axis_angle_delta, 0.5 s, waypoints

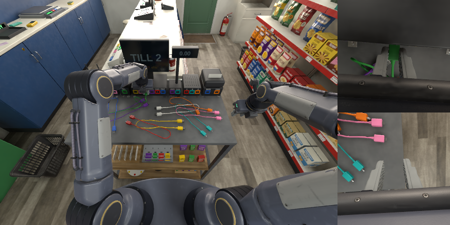R 426 -331 1011, 34 0 -94, 0 -100 0, 31. L 665 145 927, 33 0 -94, -1 -100 0, 17. Base. Head 0 52. Camera 42 -1 1506, 62 0 -78, 0 -100 0

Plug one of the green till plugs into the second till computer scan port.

right position: 0.3 0.0 -0.1; rotation: -0.04 1.00 0.04 0.2
left position: 0.1 0.1 0.0; rotation: 0.03 -1.00 0.05 0.9; gripper: 3.2
base: 0.1 0.0 -0.1
head: -0.1 -0.1
